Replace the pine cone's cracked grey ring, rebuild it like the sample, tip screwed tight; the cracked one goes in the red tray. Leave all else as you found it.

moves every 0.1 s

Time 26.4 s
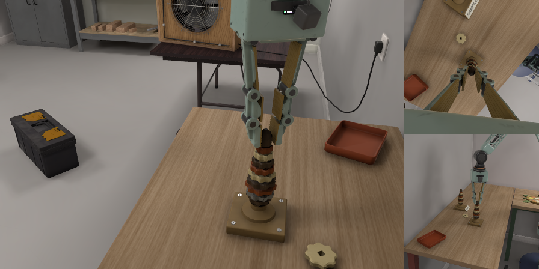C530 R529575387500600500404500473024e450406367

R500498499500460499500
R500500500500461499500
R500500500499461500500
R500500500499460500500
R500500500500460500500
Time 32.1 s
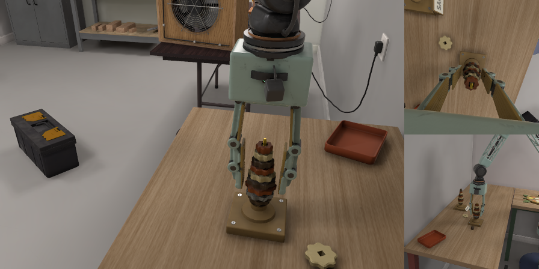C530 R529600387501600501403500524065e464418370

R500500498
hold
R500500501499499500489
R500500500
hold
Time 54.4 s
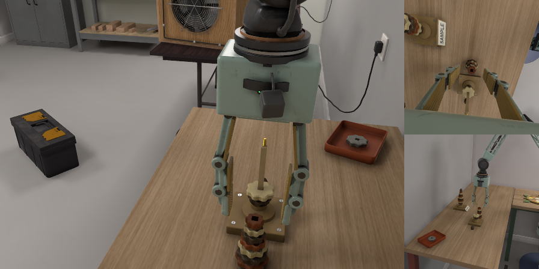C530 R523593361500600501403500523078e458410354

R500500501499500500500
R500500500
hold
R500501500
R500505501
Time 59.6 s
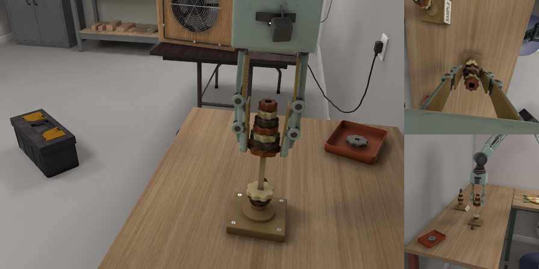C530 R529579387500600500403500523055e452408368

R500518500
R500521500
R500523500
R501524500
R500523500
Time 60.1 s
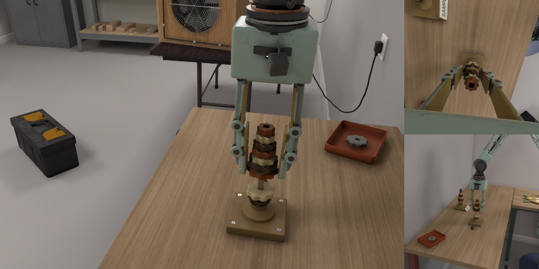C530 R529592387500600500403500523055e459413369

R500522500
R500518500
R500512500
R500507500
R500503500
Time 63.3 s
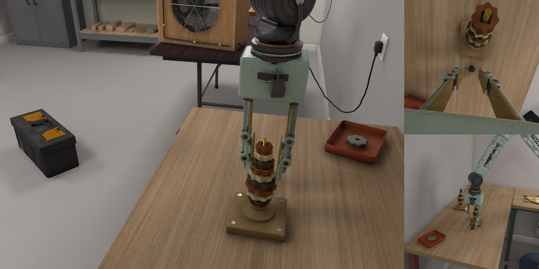C530 R535610411500600499403500523047e471430387

hold
R500501500
R500505500
R500510500
R499516500
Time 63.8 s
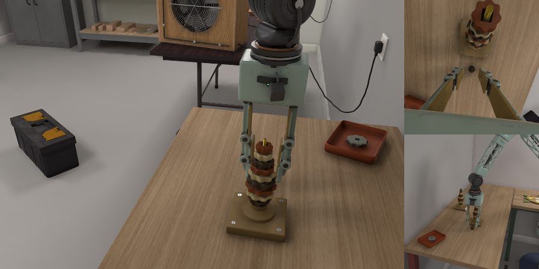C530 R535612411500600500403500523048e472431387

R499519500500500500483
R500516501
R500509500
R500503500
R500501500
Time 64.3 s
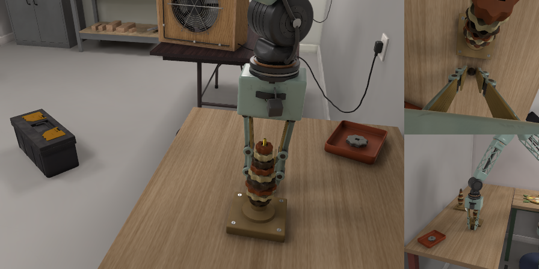C530 R535619411500600500403500523030e475435389

hold
R500500500500500499489
hold
hold
hold
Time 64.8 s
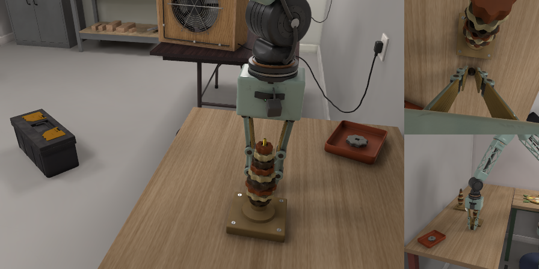C530 R535619411501600500403501523024e475435389

R500500500500500501495
hold
hold
hold
R500495500500499499500
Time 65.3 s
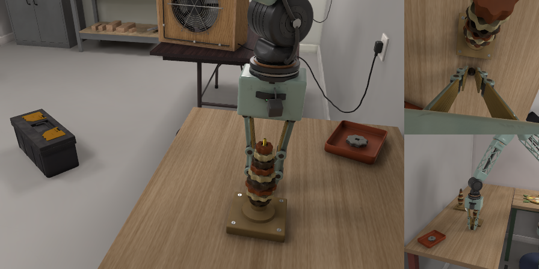C530 R535619411500600500403500523024e475435389

R500488500500497499500
R500479500500491500500
R500473500500483501500
R500464499500475501500
R500459500500470501500
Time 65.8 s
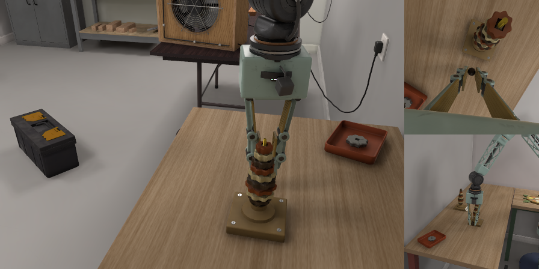C530 R535607411501600500400501499024e469427386

R499455500500468501500
R500455500500467501500
R500455497499466501500
R499456495499466500500
R498459492500467500500
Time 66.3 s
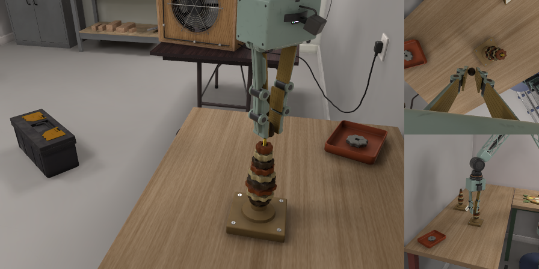C530 R535582410501600500420501440024e456414381

R497463487500467501500
R496472479499467501500
R494481472499467501500
R492491466500468501500
R491498464499470501500
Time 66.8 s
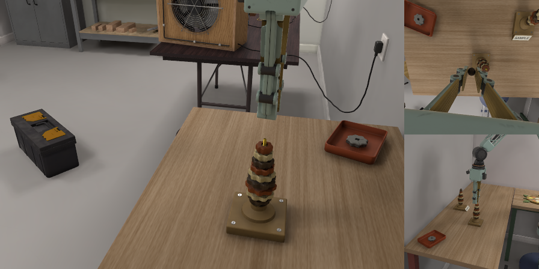C530 R532569400501600501465501406024e448405371

R493502468499475501500
R494503476499481500500
R497507486499489500500
R499509494498495500500
R500507499
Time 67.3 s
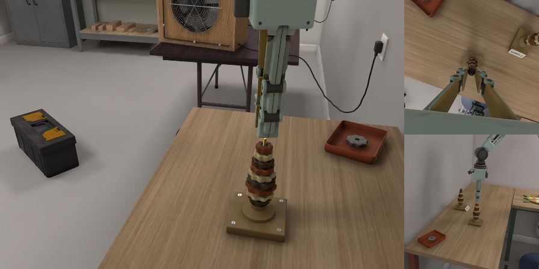C530 R529571387501600501501501400024e447404366

hold
hold
hold
R500503499
R500507499
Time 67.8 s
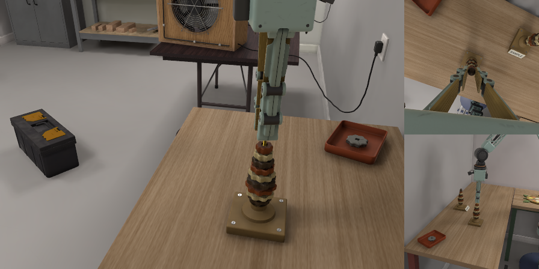C530 R529572387500600500501500400024e448404367

R500509500
R500508500
R500506500
R500504500
hold
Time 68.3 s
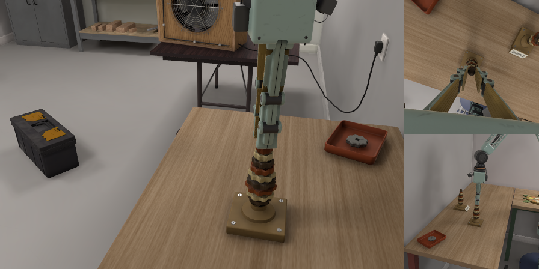C530 R529576387500600500501500400024e450406367

hold
R500501500500517500500
R500501500501534500500
R500501500501541500500
R500501500500541500500
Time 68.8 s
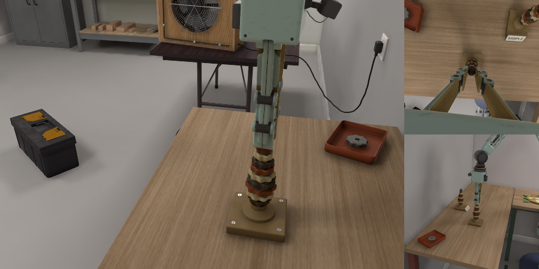C530 R529576387500600500462500408024e450406367

R500501500501540500500
R500501500501541500500
R500501499500541500500
R500501500500540500500
R500501500500540500500
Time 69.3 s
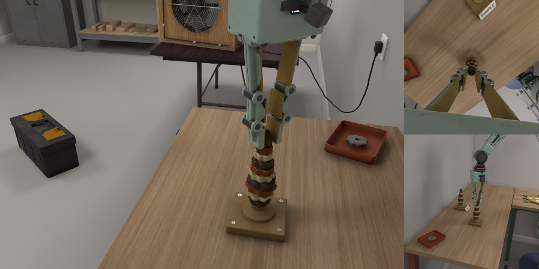C530 R529576387500600500408500460024e450406367

R500501500500541500500
R500501499500540500500
R500501499500540500500
R500501499500540500500
R500501500500540500500
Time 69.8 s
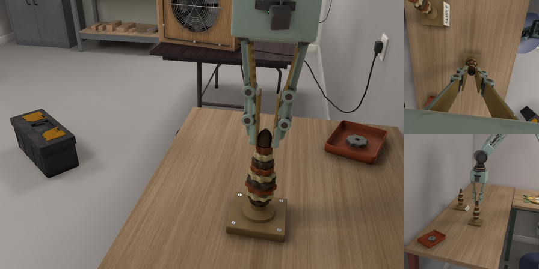C530 R529576387500600500406500535024e450406367

R500501500500540500500
R500501500500541500500
R500501499500541500500
R500501499500540500500
R500501500500540500500
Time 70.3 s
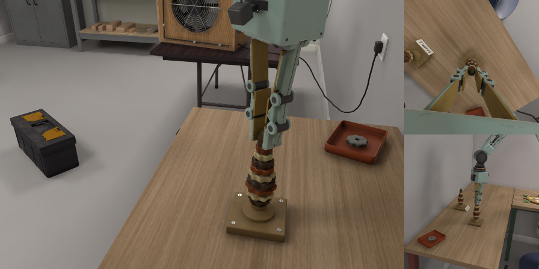C530 R529576387500600500457500590024e450406367

R500501500500540500500
R500501500500540500500
R500501500500540500500
R500501500500540500500
R500501500500540500500
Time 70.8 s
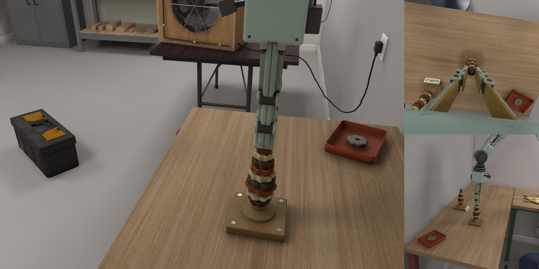C530 R529576387500600500531500595024e450406367

R500501500500540500500
R500501500500540500500
R500501500500541500500
R500501500500541500500
R500501500500540500500
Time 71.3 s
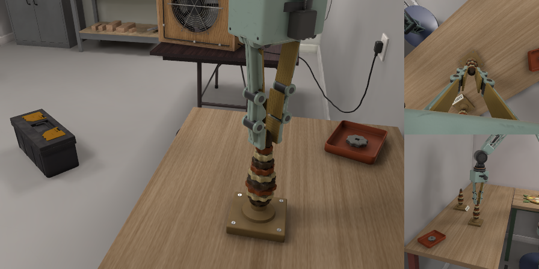C530 R529576387500600500589500546024e450406367

R500501500500540500500
R500501500500540500500
R500501500500540500500
R500501500500540500500
R500501500500540500500
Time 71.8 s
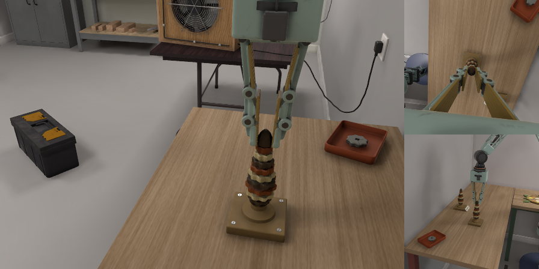C530 R529576387500600500596500472024e450406367

R500501500500540500500
R500501500500540500500
R500501500500540500500
R500501500500536500510
R500500500500524500500
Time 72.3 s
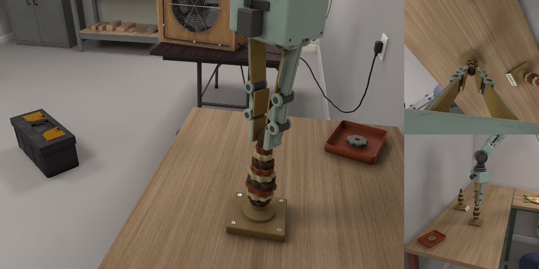C530 R529576387500600500552500415024e450406367

R500500500500506500500
R500500500500483500500
R500500500500466500500
R500500500500459500500
R500500500500458500500
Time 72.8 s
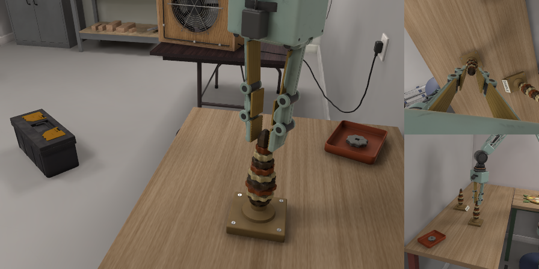C530 R529576387500600500577500437034e450406367

R500500500500459500500
R500500500500460500500
R500500500500459500500
R500500500500459500500
R500500500500459500500
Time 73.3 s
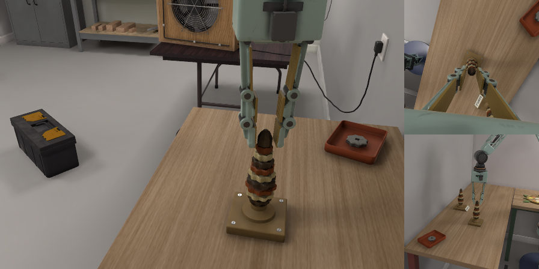C530 R529576387500600500600500509034e450406367

R500500500500460500500
R500500500500460500500
R500500500500459500500
R500500500500459500500
R500500500500460500500
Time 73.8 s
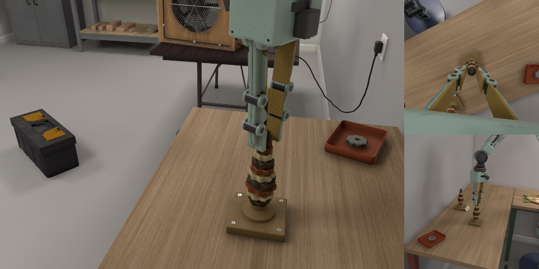C530 R529576387500600500565500576034e450406367

R500500500500460500500
R501500500500459500500
R501500500500459500500
R500500500500459500500
R499500500500460500500
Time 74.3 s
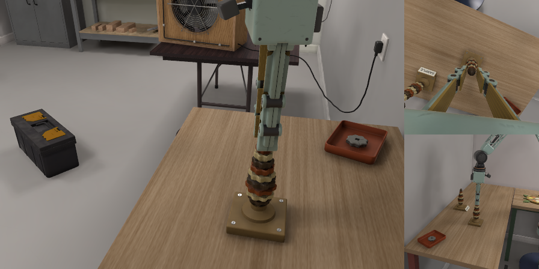C530 R529576387500600501493499600034e450406367

R500500500500460499500
R500500500500459499500
R500499500499459500500
R500500500499460500500
R500500500500460500500
